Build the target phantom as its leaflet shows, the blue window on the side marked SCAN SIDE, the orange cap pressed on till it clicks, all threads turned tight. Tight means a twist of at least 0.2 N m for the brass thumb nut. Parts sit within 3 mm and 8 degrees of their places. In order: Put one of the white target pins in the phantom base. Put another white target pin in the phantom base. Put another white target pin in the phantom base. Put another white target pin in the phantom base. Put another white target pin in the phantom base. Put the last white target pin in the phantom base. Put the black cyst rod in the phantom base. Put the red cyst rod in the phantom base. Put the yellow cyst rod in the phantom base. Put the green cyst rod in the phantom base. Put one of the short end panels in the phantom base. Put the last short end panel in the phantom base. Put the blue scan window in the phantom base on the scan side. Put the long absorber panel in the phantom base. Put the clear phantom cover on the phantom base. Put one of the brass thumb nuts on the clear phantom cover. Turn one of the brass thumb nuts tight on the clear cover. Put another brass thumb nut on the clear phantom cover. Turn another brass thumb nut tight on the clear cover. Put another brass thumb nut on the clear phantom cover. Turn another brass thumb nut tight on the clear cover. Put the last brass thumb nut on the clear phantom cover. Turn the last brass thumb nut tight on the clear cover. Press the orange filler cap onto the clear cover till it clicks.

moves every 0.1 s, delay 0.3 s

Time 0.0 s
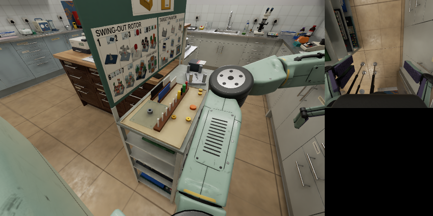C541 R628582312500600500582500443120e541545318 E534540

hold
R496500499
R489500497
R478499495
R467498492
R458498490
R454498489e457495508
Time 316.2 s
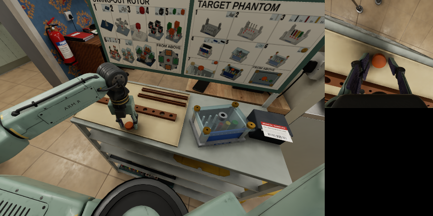C548 R461616331500600500400500496050e404562261 E477547

hold
hold
hold
hold
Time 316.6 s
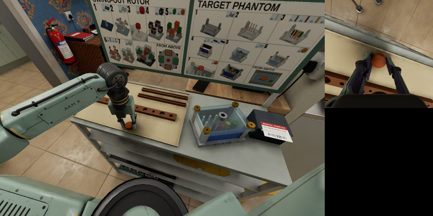C548 R461616331500600500400500496038e404562261 E477547

hold
R500491500e502492500
R502480500
R507466499
R514456500e508475508
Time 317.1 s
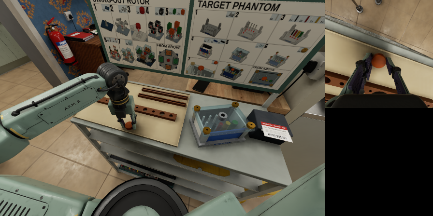C548 R461616331500600500400500496037e404562261 E477547

R524454499e512470515
R534458499499500500500e515470521
R542466498e517473525
R549473498e521473529
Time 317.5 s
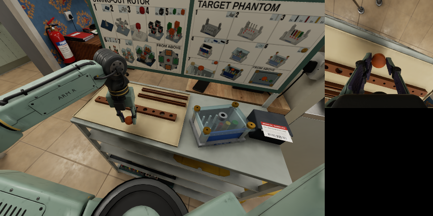C548 R464603331500600501400500496037e406555262 E477547

R552481498e522479533
R554486498e522491541
R555492497e524496544
R555496497e528502548
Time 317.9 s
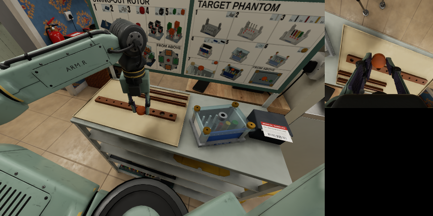C548 R484586330499600500400499496037e416540276 E477547

R555498497e532501546
R556499498e536504547
R556500498e540499542
R555501497e543501539
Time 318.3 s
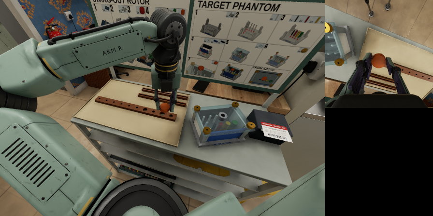C548 R507583329500600500400500496037e428539296 E477547

R555501497e546504537
R555502498e548502532
R554503498e549507530
R552504497e550508526
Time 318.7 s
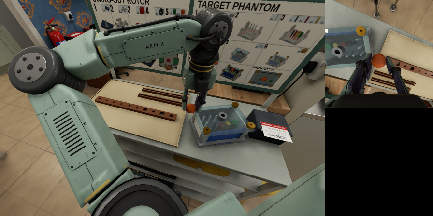C548 R531583328499600500400499496037e447540313 E477547

R539505498e536504515
R525505499
R511506500
R503507501
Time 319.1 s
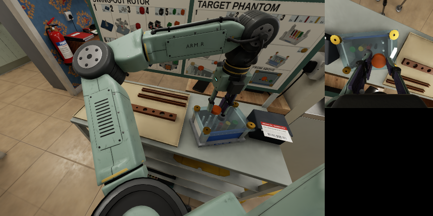C548 R551584326499600499400499496037e463541322 E477547

R500505501
R500502500
hold
hold
